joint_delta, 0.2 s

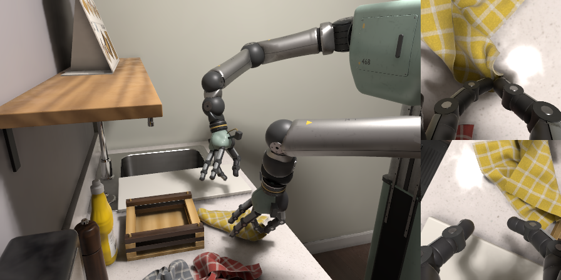R joints 76 35 -94 80 -64 14 103, 553 -119 1020, -12 41 -90, 86 50 11, 37, tips 0 -28 145, 23 101 130, 0 26 146, -23 102 129. L joints 60 33 -77 85 -70 -15 120, 530 109 961, 1 -26 -97, -97 22 -7, 0, tips 0 12 146, 23 -85 142, 0 -4 148, -23 -85 142. Torso joints 938. Base. Camera 839 753 1465, -23 -91 -33, -97 25 -1

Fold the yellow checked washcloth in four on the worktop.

R500500500499500500500501t500499500i500502499m500500500r500500500 L481544517542524508494500t500485493i500506503m500524487r500506503 B500500500
